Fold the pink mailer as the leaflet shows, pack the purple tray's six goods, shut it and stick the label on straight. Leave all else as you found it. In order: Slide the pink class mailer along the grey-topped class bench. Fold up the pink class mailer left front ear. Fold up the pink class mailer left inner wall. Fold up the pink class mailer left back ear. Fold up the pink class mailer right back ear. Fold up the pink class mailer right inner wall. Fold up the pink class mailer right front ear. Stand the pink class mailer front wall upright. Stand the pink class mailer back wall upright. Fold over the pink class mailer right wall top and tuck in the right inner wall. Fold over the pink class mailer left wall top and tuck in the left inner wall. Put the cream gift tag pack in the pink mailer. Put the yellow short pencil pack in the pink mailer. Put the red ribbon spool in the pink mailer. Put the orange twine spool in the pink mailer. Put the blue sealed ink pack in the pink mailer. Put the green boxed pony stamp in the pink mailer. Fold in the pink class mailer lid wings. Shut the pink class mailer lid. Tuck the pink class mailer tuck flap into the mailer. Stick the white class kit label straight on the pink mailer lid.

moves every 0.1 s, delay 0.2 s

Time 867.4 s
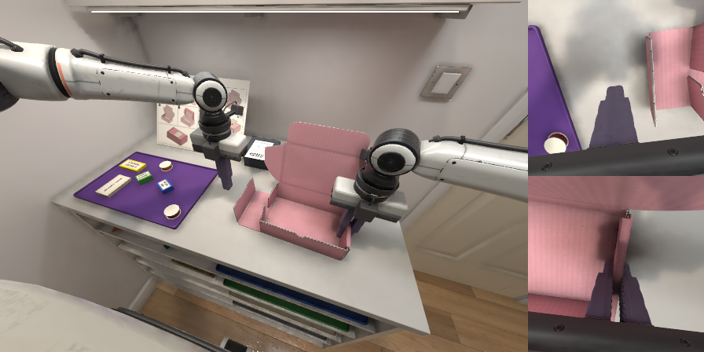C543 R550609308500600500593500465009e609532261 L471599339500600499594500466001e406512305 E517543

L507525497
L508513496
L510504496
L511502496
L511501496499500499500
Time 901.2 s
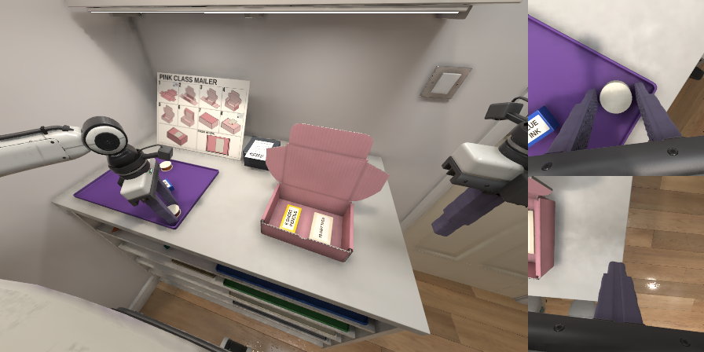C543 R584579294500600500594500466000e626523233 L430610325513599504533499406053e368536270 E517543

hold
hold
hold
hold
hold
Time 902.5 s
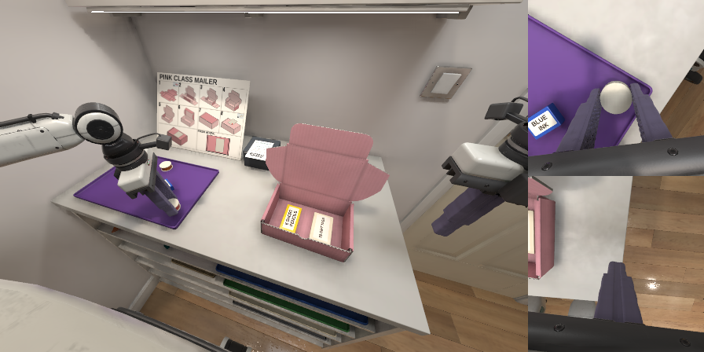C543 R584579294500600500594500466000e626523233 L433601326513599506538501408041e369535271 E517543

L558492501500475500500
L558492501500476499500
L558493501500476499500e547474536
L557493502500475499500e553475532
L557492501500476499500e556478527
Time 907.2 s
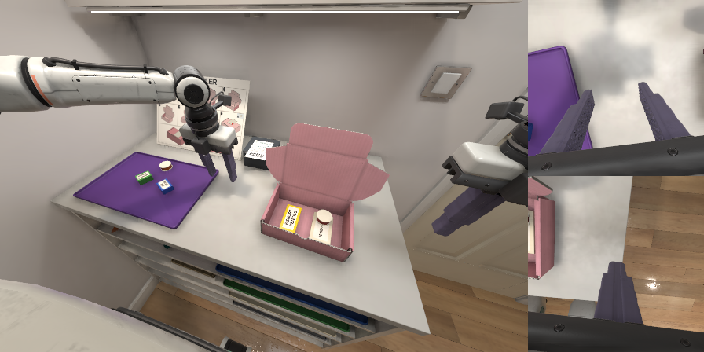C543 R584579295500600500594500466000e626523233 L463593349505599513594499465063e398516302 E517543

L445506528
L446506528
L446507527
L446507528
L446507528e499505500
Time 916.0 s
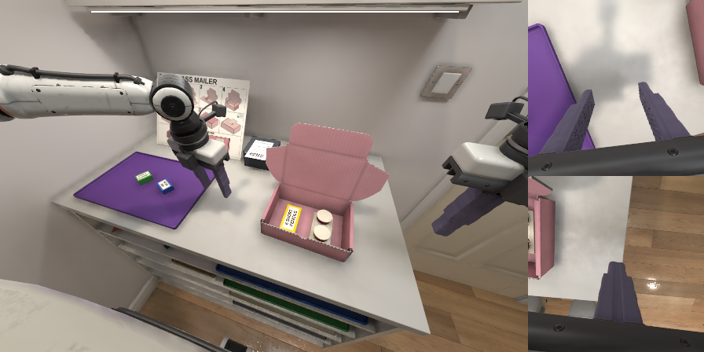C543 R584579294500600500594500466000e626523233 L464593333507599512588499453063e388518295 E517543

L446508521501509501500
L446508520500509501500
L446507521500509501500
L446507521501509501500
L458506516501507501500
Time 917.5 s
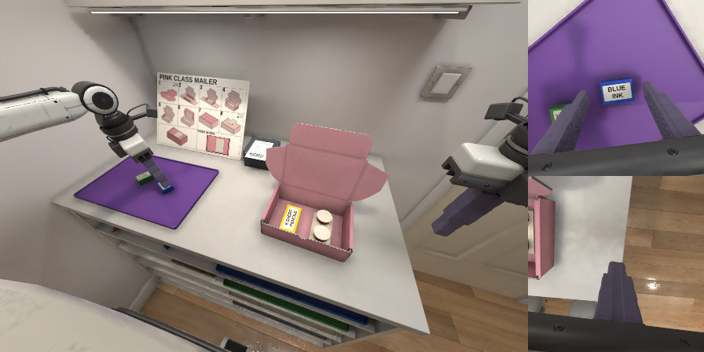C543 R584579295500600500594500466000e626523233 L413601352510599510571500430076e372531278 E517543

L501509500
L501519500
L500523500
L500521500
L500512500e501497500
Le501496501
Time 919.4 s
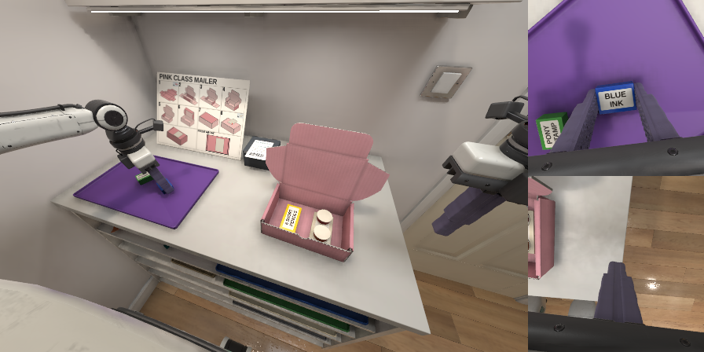C543 R584579295500600500594500466000e626523233 L413610352510599510571500430049e373531279 E517543

L531467493499495500500
L547483489499493500500
L554492487500492500500
L556494487500491500500e519484522
L556494487500491499500e524480524
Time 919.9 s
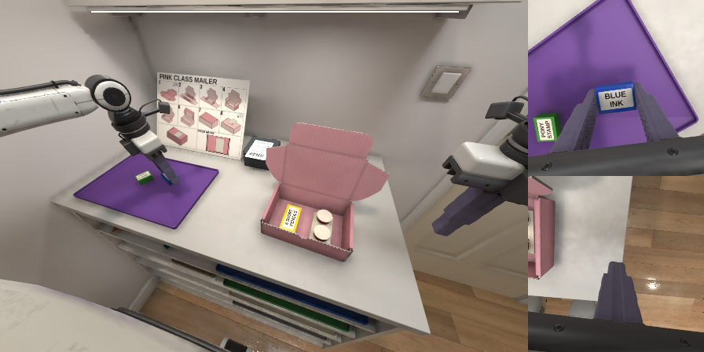C543 R584579294500600500594500466000e626523233 L427597349509599511576500435049e375528282 E517543

L556494487500491499500
L555495487499491499500
L555495487499492499500
L555494486500492499500e538483523
L555494486500491499500e543482521
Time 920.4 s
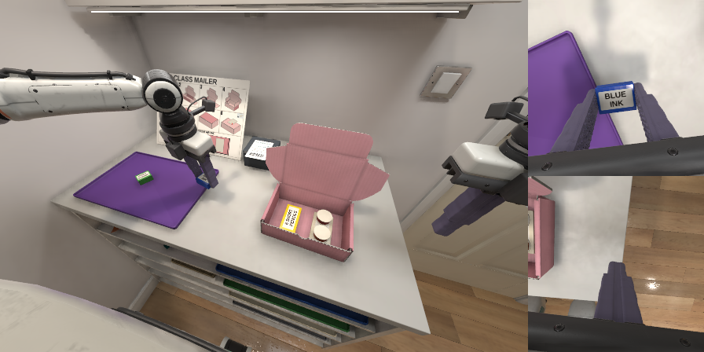C543 R584579294500600500594500466000e626523233 L458593342506599512586501449049e389518296 E517543

L556494487500491499500e546486520
L556494488500493499500e548488517
L556496488500495499500e550490514
L556497489e551492510
L556498490
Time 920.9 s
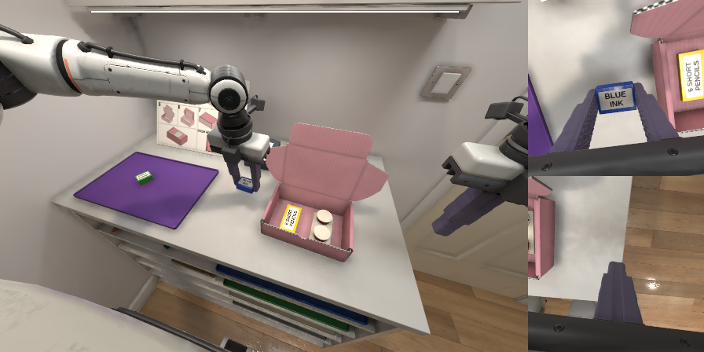C543 R584579294500600500594500466000e626523233 L489590335505599513593500463049e414510308 E517543

L553500490
L540513492
L525526496
L511532499
L502531500e506511503
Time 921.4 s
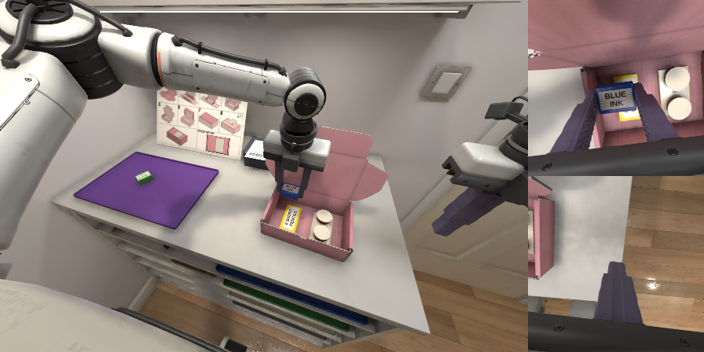C543 R584579295500600500594500466000e626523233 L517592329504599513594501465049e441509312 E517543

L500525500
L500518500
L499511500
hold
hold
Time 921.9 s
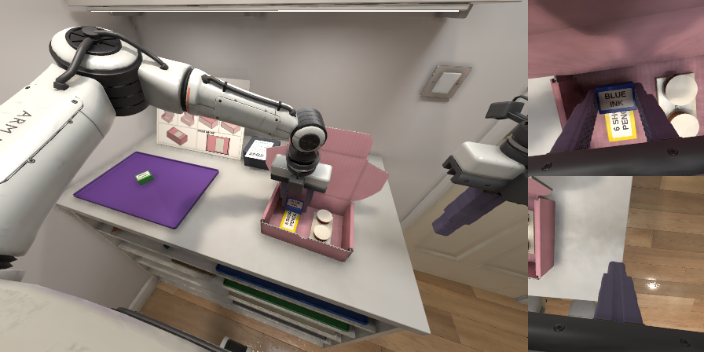C543 R584579295500600500594500466000e626523233 L520606329505599513594500465049e446516314 E517543

hold
L500499500500500500514
L500499500500500500513
hold
hold
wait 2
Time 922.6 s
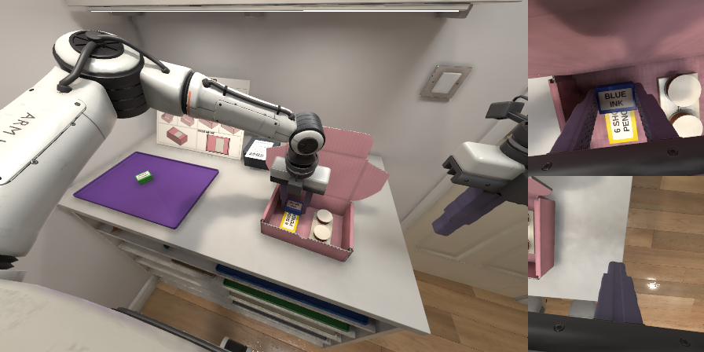C543 R584579295500600500594500466000e626523233 L520607329505599513594500465054e446516314 E517543

L500486501
L499462501
L486454503
L464467507e463482494
L449484510e451490494
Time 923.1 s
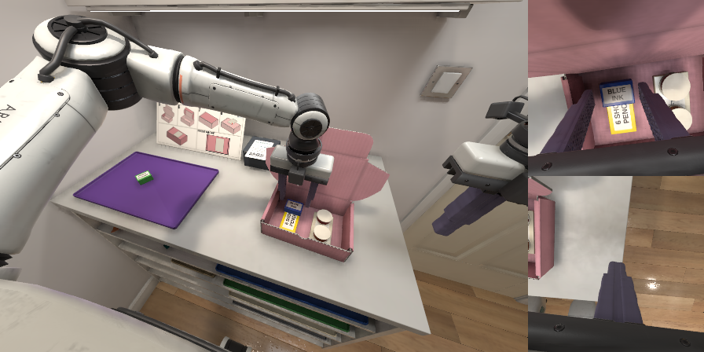C543 R584579294500600500594500466000e626523233 L519596329505599513594500465062e444513313 E517543

L442494512e446499493
L440500513500501501500e445505490
L441503514500503501500e447509487
L442505516500506501500e450512484
L442506516499507501500e454514482
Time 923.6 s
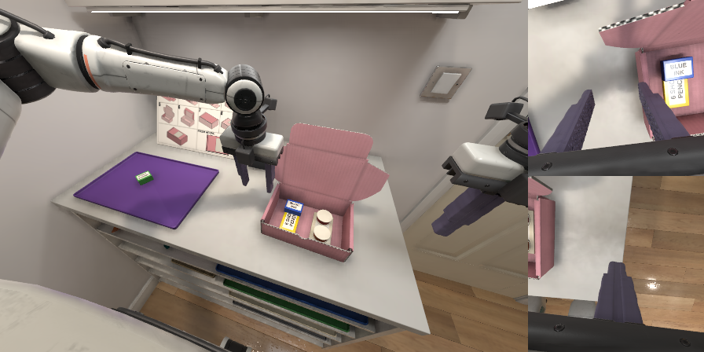C543 R584579294500600500594500466000e626523233 L490590335506599513593500463062e417509309 E517543

L442506516499507501500e456515479
L442506517500507501500e461516478
L442506517500507501500e464516476
L443505516500508501500e468517476
L443505516501508501500e472517476
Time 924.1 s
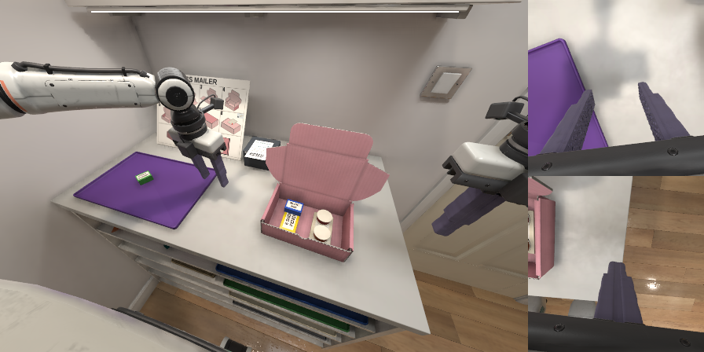C543 R584579295500600500594500466000e626523233 L457593344507599512587499451062e391517297 E517543

L442506516500507501500e477513477
L442506517500507501500
L443506517500508501500
L442506517500508501500
L442505516500507500500
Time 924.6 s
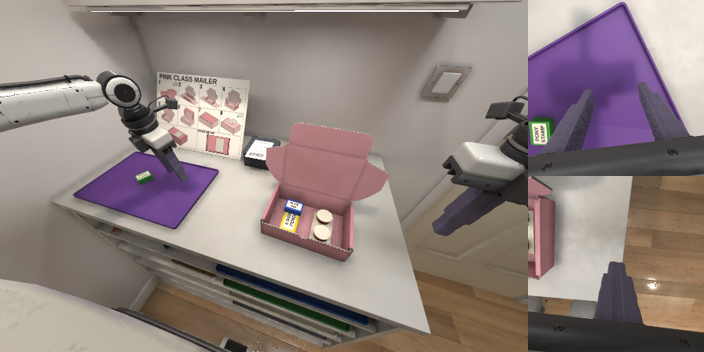C543 R584579294500600500594500466000e626523233 L425596353509599511579500439062e377526284 E517543

L442505516501507501500
L443506517501508501500e500500500
L456504513501506501500
L480501507
hold
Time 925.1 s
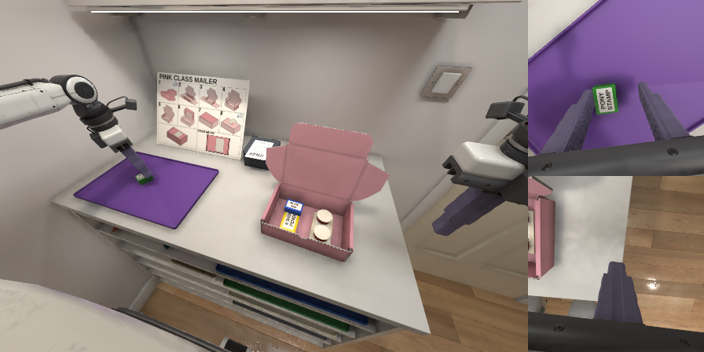C543 R584579295500600500594500466000e626523233 L393600361511599509570499428062e374530280 E517543

L501499501500500501500
hold
hold
L500511500
L500521500500499500500
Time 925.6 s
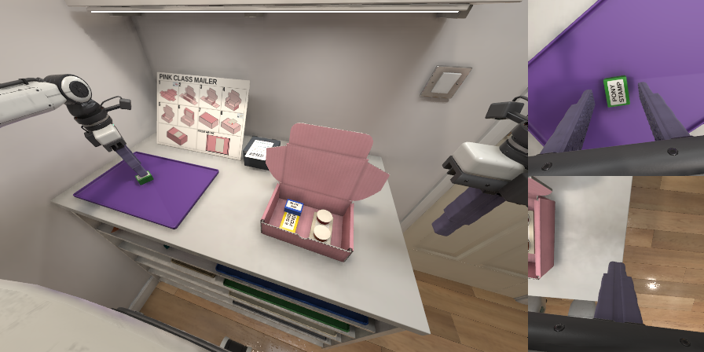C543 R584579294500600500594500466000e626523233 L391600362510599509569500427062e374530281 E517543

L500524499
L500521500
L500513500
hold
hold
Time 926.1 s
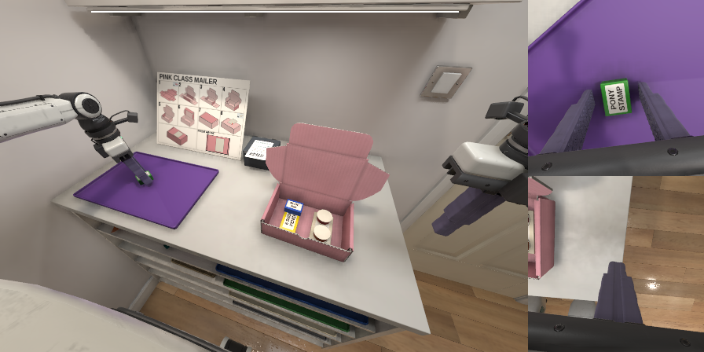C543 R584579295500600500594500466000e626523233 L391609362510599509569500428062e374532282 E517543

hold
L500500500500500500466
hold
hold
hold
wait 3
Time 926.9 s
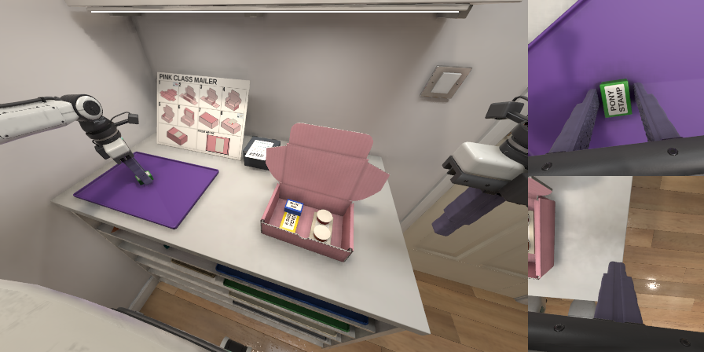C543 R584579295500600500594500466000e626523233 L391610362510599509569500428039e374532282 E517543

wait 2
L500500500500500500490
L504487499
L510465496500499500500
L524461490500497500500
L542477484500494500500
L554491480500493500500e499495497
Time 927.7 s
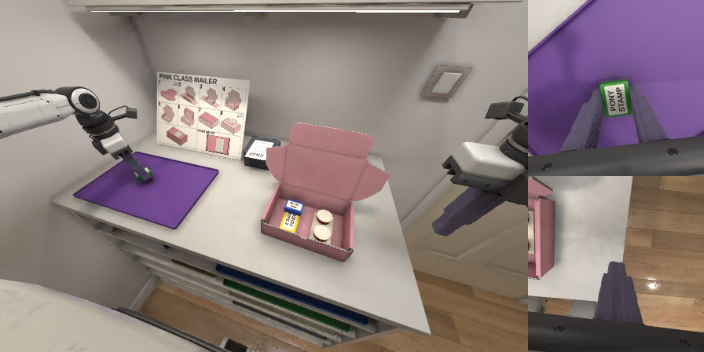C543 R585579294500600500594500466000e626523233 L392606361510599510570500428035e374531280 E517543

L557495478499493500500
L558495478499493499500
L558496478499492499500
L558496478499492499500
L558495478499493499500e517483519
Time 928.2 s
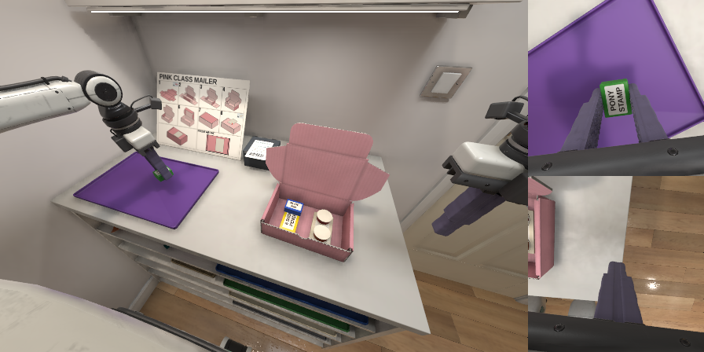C543 R584579295500600500594500466000e626523233 L421595351508599512578501438035e374528280 E517543

L558495478500493499500
L557495478500493499500
L557496478499493499500
L557495479499492499500e536481526
L557496478500492499500e541478524
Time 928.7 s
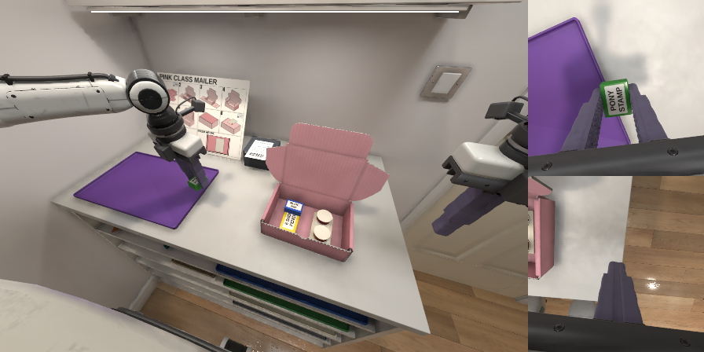C543 R584579295500600500594500466000e626523233 L453593339506599513587501450035e384520292 E517543

L557495478500493499500
L557495478500494499500
L557497479500495499500
L557497479e555487513
L558497479e556488509
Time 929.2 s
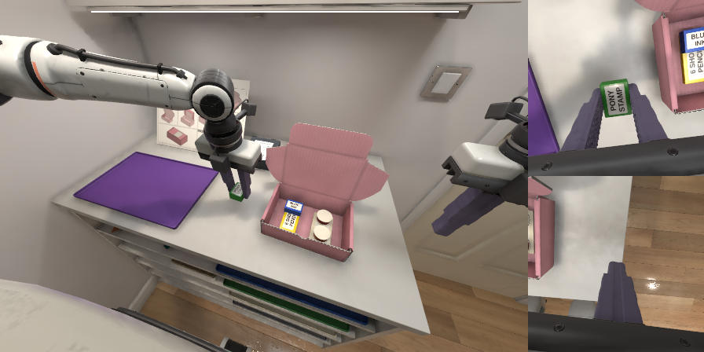C543 R584579294500600500594500466000e626523233 L484590327504599513593501463035e409510305 E517543

L551504481500500499500e550496506
L539517485e540504505
L524527491
L509532497
L501531500
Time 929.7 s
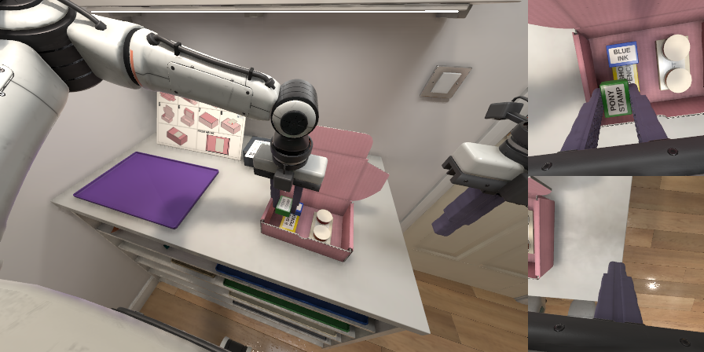C543 R584579294500600500594500466000e626523233 L513593317504599513594501465035e438506311 E517543

L499525501
L500516500
L500507500
hold
hold
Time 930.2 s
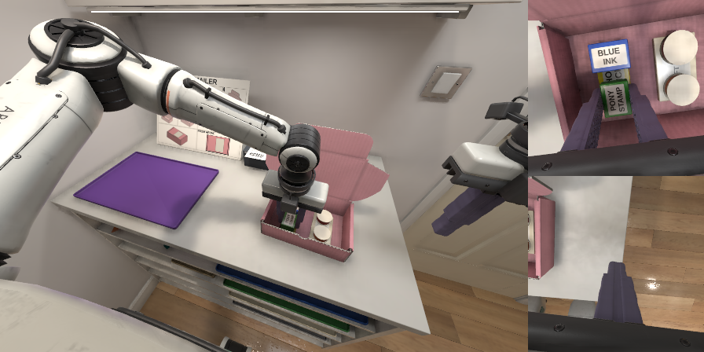C543 R584579294500600500594500466000e626523233 L516607316505599513594500465035e442514314 E517543

R496495505496508507534 L499500500500500500514
R491491510493516514500 L500496500500500500509
R489489512492518516500 L500478501
R490488512492518516500 L499459502499501500500e490480493
R490488512492518516500 L493454505497507499500e480482493
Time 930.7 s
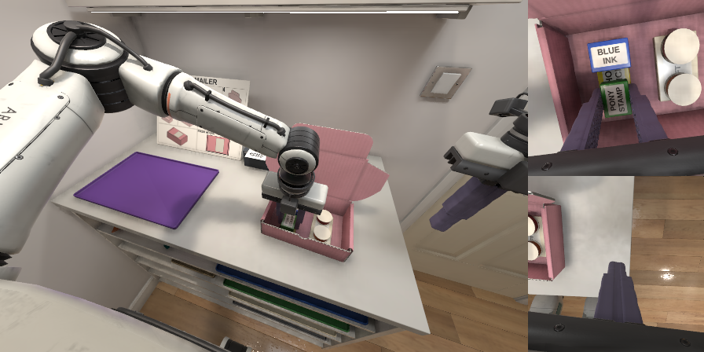C543 R583577297489599495589507455000e626523235 L515607316505599513594500465035e442514314 E517543

R489488513492518516500 L487458510495514499500
R489488514492518516500 L482468515493520498500
R490488514492518516500 L479477517491523497500
R490487514492518516500e499502503 L477482517491524498500
R490487514492518516500 L477482517491524498500
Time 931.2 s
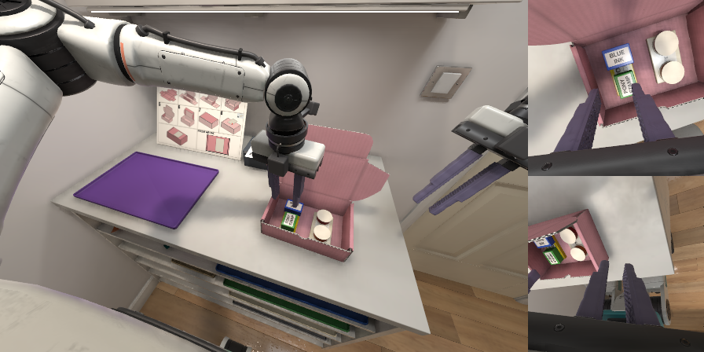C543 R577570304457589489563521425031e624525240 L510585320509599505585495448044e430508311 E517543

R491486515493518516500 L478481517492524497500
R492487515492518516500 L479482518493524496500
R492486516492518516500 L484484519496524494500e496505501
R492486516493518516500 L490486520499523491500e496503500
R492486515493517516500 L495488519502522489500
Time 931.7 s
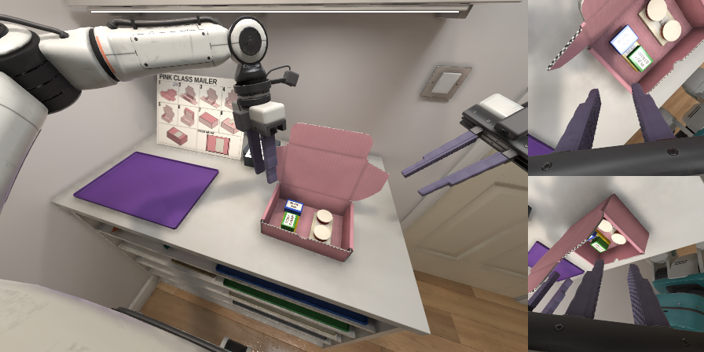C543 R571562312429570496526521406034e624528241 L498574330513598484552479417044e420515311 E517543

R492486516492517516500 L500490519504521487500
R492486517492518516500e505516492 L503491519505520485500
R493486517492518516500e506522489 L504492518506519484500
R494485517492518516500e505523488 L505492517506519484500e495504500
R495486516493517515500e504519487 L506492517506519483500e497509502
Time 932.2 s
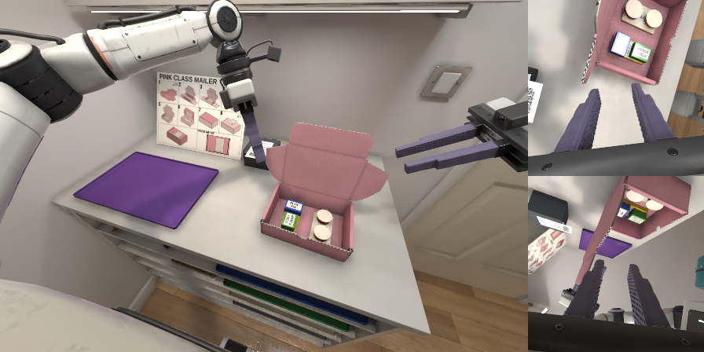C543 R567554321413547514488508401034e626533237 L495567340527594479509476403044e417518312 E517543

R498493510496511510500e503512491 L505492517506519483500
L504493516506517485500
L503495510504510491500
R500499499 L501498503502503497500
hold
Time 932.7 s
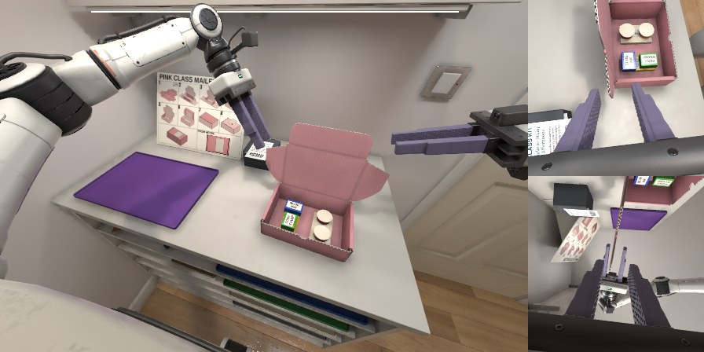C543 R565549327410531531465492407034e628542232 L498563350547585475468490406044e417524313 E517543

L500500500500500500500
hold
hold
R486506508498500501503e495509513 L508514497498500501488
R473511516496500501500 L516527494496500501500
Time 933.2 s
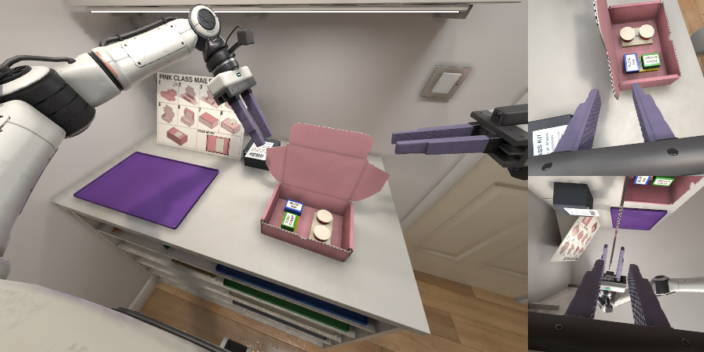C543 R565549327410530531465493407034e628542232 L498563351549584475465493407044e417525313 E517543

R469513516 L518530493497500501500
R473509511499500500500 L514524492
R484505504500500500495 L508513494
R495501501
R500500500
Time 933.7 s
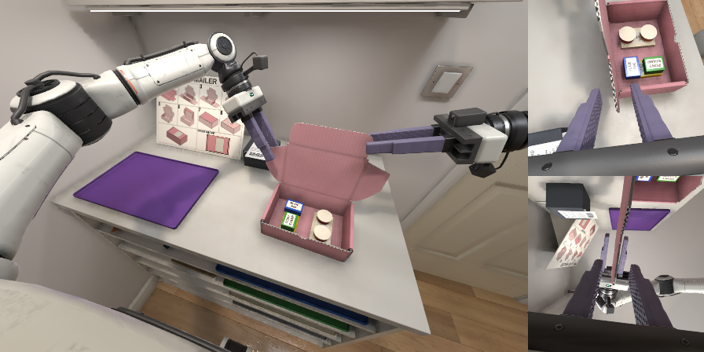C543 R552554333410531529466489407037e624546240 L505574348548583472465488407032e420530314 E517543

L500500500
hold
hold
R500500500500500500468 L500500500500500500468
hold
hold
